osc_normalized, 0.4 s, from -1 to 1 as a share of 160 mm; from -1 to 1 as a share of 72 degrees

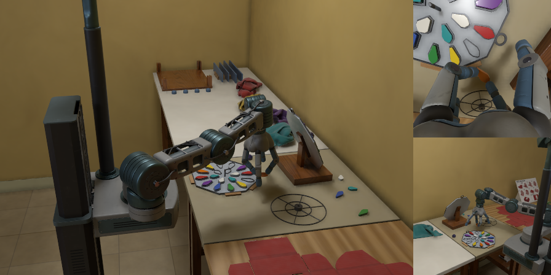R 506 111 66, 11 -5 -99, 92 -37 12, 29, tips 0 -23 156, 97 0 156, 0 24 156, -97 0 156. Base. Camera 20 -1304 884, 17 89 -42, 98 -19 0

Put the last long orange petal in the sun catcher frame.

[-0.185, 0.181, -0.152, -0.008, -0.014, -0.038, 0.83, 0.000, 0.000, 0.000, 0.000, 0.000, 0.000, 0.000, 0.000, 0.000, 0.000, 0.000, 0.000, 0.000, 0.000, 0.000]
